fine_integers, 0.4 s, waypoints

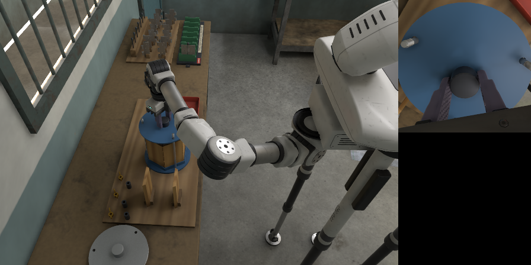R 718 -148 1033, 0 0 -100, -62 -79 0, 37. Camera 585 653 1829, 0 -68 -73, -100 -2 1
71836,-14782,103288,-29698,10232,76,3744

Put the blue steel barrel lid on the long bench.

71467,-12899,110031,-29687,10243,-11,2746
